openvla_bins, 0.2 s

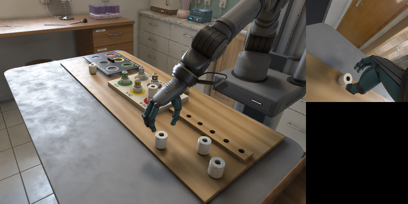R 25 54 531, -4 86 51, -92 16 -35, 43, tips 13 12 104, 20 67 105, 5 67 105. Base. Camera 408, 4 -86 -52

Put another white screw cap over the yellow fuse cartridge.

126 139 134 128 128 128 133 128 128 128 128 128 128 128 128 128 128 128 128
